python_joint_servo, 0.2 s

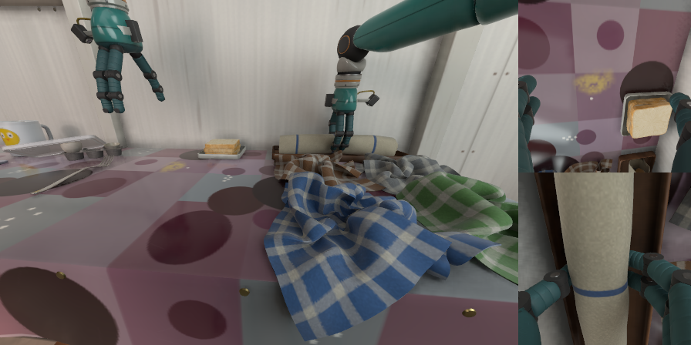R joints 115 39 -80 43 91 -81 -151, 716 -165 844, 14 -1 -99, -99 -1 -14, 41, tips 0 -33 145, 12 25 146, -12 25 147. L joints 116 82 -74 94 -83 88 39, 575 313 958, 17 0 -98, 98 -1 17, 126, tips 0 75 145, 12 -74 147, -12 -74 147. Torso joints 375. Base. Head 6 20. Camera 187 9 938, 93 9 -35, 10 -100 0
right.servo_j([1.999, 0.676, -1.393, 0.751, 1.589, -1.415, -2.635])
right.gripper.move(0.041)
right.move_thumb(0.000, -0.033, 0.145)
right.move_index(0.012, 0.025, 0.146)
right.move_middle(-0.012, 0.025, 0.147)
left.servo_j([2.020, 1.433, -1.287, 1.647, -1.454, 1.544, 0.679])
left.gripper.move(0.126)
left.move_thumb(0.000, 0.075, 0.145)
left.move_index(0.012, -0.074, 0.147)
left.move_middle(-0.012, -0.074, 0.147)
torso.move(0.375)
base.move(0.000, 0.000, 0.000)
head.move(0.098, 0.352)

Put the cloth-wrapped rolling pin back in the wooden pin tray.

right.servo_j([1.992, 0.670, -1.392, 0.742, 1.585, -1.408, -2.639])
right.gripper.move(0.027)
right.move_thumb(0.000, 0.002, 0.130)
right.move_index(0.012, -0.003, 0.136)
right.move_middle(-0.012, -0.004, 0.135)
left.servo_j([2.019, 1.434, -1.287, 1.648, -1.454, 1.543, 0.680])
left.move_middle(-0.012, -0.075, 0.147)
head.move(0.100, 0.351)
